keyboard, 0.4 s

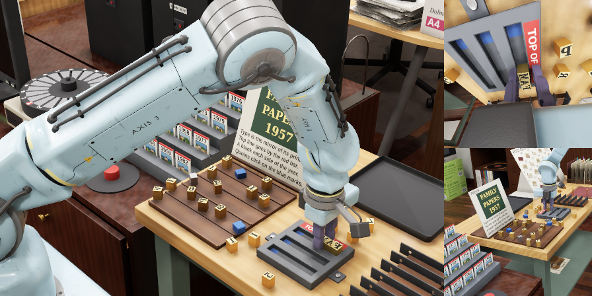R 169 746 895, 0 100 0, 71 0 70, 22. Base. Camera 769, 0 53 85, 100 1 0

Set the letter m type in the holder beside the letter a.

> a2 r8 s1
